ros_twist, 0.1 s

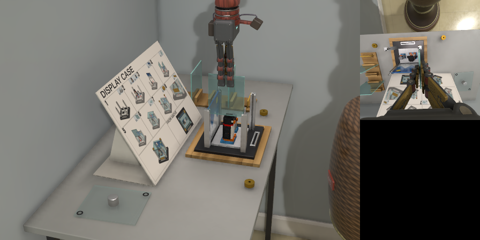R 470 -178 244, -1 0 -100, 26 97 0, 3. Base. Camera 527 1096 794, 5 -88 -47, -100 -4 -3

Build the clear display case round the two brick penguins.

twist: {linear: {x: -0.001, y: 0.005, z: -0.127}, angular: {x: 0.00, y: 0.00, z: 0.00}}
gripper: {position: 0.000}
cmd_vel: {linear: {x: 0.000, y: 0.000}, angular: {z: 0.00}}
